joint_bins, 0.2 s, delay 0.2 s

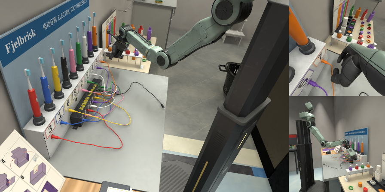R joints -3 32 69 -5 -75 60, 784 58 136, 8 46 -89, 65 -70 -30, 12, tips 22 35 129, 23 78 131, 8 52 89, -13 49 80. Torso joints 746. Base. Camera -314 815 844, 55 -58 -60, -66 -75 11

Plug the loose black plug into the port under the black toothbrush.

140 106 162 152 118 73 27 128 128 128 128 128 128 128 128 128 128 128 128 128 128 128 128
